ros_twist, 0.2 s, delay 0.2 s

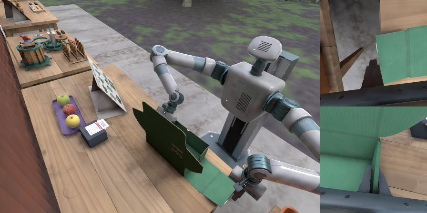R 659 -138 31, 65 11 -75, 15 -99 -1, 14. L 544 368 37, 1 0 -100, 14 -99 1, 0. Base. Camera 1054 446 868, -45 -61 -66, -83 56 5

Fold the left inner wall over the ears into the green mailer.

right_twist: {linear: {x: 0.000, y: 0.000, z: 0.000}, angular: {x: 0.00, y: 0.00, z: 0.00}}
right_gripper: {position: 0.013}
left_twist: {linear: {x: 0.000, y: 0.000, z: 0.000}, angular: {x: 0.00, y: 0.00, z: 0.00}}
left_gripper: {position: 0.000}
cmd_vel: {linear: {x: 0.000, y: 0.000}, angular: {z: 0.00}}
